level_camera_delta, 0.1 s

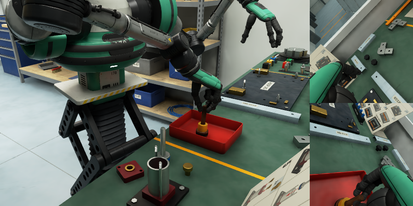R 146 333 726, 0 100 1, 98 0 19, 5, tips 15 34 124, 24 55 125, 6 54 126, -10 42 56, -22 41 51. L 364 177 935, 1 100 0, -66 1 75, 96, tips 15 12 123, 21 -106 124, 4 -106 125, -12 -107 122, -28 -104 102. Base. Camera 435, -1 40 92, 100 2 0

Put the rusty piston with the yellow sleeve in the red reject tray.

R500502500500500500495t500511497i499495498m500493497r500500500l500500500 L500499500 B500500500
